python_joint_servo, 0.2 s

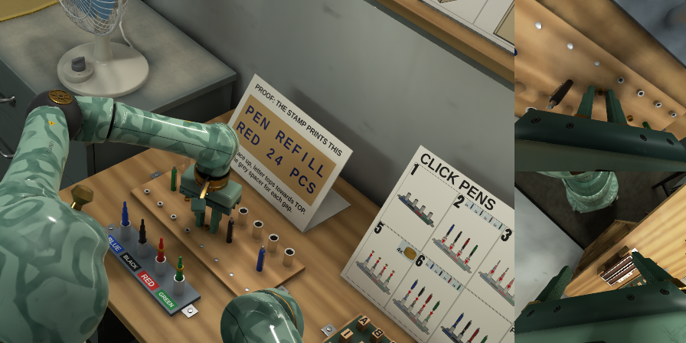R joints 127 12 -97 113 144 -95 125, 349 7 243, 0 0 -100, 0 100 0, 110. L joints 53 84 -61 90 111 -88 81, 401 555 26, -1 0 -100, -77 64 1, 22. Torso joints 291. Base. Camera 166 -478 1159, 22 70 -68, 97 -21 10
right.servo_j([2.225, 0.215, -1.696, 1.969, 2.512, -1.653, 2.178])
right.gripper.move(0.110)
left.servo_j([0.926, 1.475, -1.061, 1.575, 1.942, -1.533, 1.417])
left.gripper.move(0.022)
torso.move(0.291)
base.move(0.000, 0.000, 0.000)

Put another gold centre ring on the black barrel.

left.servo_j([0.923, 1.476, -1.062, 1.578, 1.939, -1.527, 1.416])
